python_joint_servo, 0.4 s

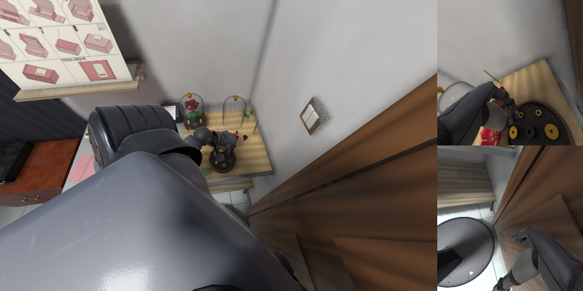R joints -46 6 -9 126 0 -68 3, 153 -164 808, -43 0 -90, 89 15 -43, 96, tips 15 -12 123, 21 106 124, 4 106 125, -13 107 122, -28 104 102. L joints -30 14 12 125 28 -56 -15, 354 289 888, 8 -1 -100, -98 18 -8, 2, tips 15 -37 124, 24 -54 125, 6 -53 125, -10 -42 58, -22 -41 52. Torso joints 843. Base. Head 51 60. Camera 93 51 1537, 31 38 -87, 77 -63 0
right.servo_j([-0.796, 0.097, -0.165, 2.201, 0.005, -1.193, 0.052])
right.gripper.move(0.096)
right.move_thumb(0.015, -0.012, 0.123)
right.move_index(0.021, 0.106, 0.124)
right.move_middle(0.004, 0.106, 0.125)
right.move_ring(-0.013, 0.107, 0.122)
right.move_little(-0.028, 0.104, 0.102)
left.servo_j([-0.520, 0.243, 0.217, 2.176, 0.495, -0.979, -0.265])
left.gripper.move(0.002)
left.move_thumb(0.015, -0.037, 0.124)
left.move_index(0.024, -0.054, 0.125)
left.move_middle(0.006, -0.053, 0.125)
left.move_ring(-0.010, -0.042, 0.058)
left.move_little(-0.022, -0.041, 0.052)
torso.move(0.843)
base.move(0.000, 0.000, 0.000)
head.move(0.885, 1.051)

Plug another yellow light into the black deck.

right.servo_j([-0.796, 0.096, -0.165, 2.200, 0.005, -1.193, 0.052])
left.servo_j([-0.523, 0.245, 0.209, 2.152, 0.496, -0.947, -0.271])
left.gripper.move(0.000)
left.move_thumb(0.016, -0.043, 0.122)
left.move_index(0.023, -0.050, 0.124)
left.move_middle(0.006, -0.051, 0.125)
left.move_ring(-0.010, -0.042, 0.057)
left.move_little(-0.021, -0.042, 0.052)
head.move(0.883, 1.050)
